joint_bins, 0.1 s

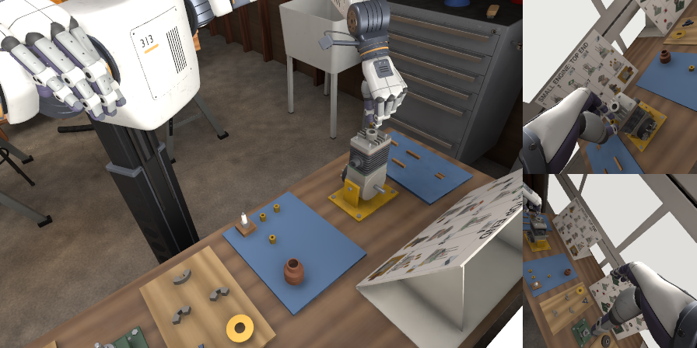R joints 51 117 2 129 -59 86 -145, 292 -344 495, 0 0 -100, 100 0 0, 96, tips 15 -12 123, 21 106 124, 4 106 125, -13 107 122, -28 104 102. L joints 103 42 -109 98 98 -41 2, 584 105 216, -1 0 -100, -61 79 0, 2, tips 16 -34 124, 16 -58 125, 6 -44 63, -10 -41 56, -22 -41 51. Torso joints 802. Base. Camera 659 -577 668, -37 65 -67, 91 41 -10

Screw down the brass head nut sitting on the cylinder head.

128 128 128 128 128 128 128 255 128 128 128 128 128 128 128 128 128 128 128 128 128 128 128 128 128 128 128 128 128 128 0 128 128 128 128 128 128 128 128 128 128 128 128 128 128 128 128 128 128 128
